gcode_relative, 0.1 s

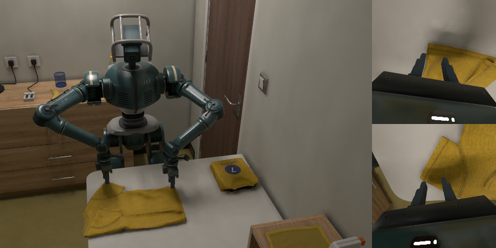R 339 -191 835, 0 -1 -100, 99 16 -1, 36. L 437 128 833, 0 1 -100, 100 0 0, 39. Base. Camera 1891 -203 2077, -83 22 -51, 24 97 3

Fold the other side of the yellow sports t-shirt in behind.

T1 G91 G1 X-3.3 Y0.4 Z-6.6
